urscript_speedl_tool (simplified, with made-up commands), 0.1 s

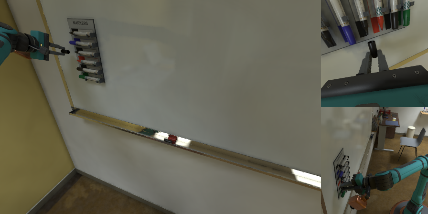R -473 162 784, 36 37 85, -15 93 -34, 17. Camera 1432, 0 52 86, 100 -1 0

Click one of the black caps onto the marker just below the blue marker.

speedl(in_tool([0.083, 0.001, 0.036, 0.00, 0.00, 0.00]), a=5)
rq_move(254)
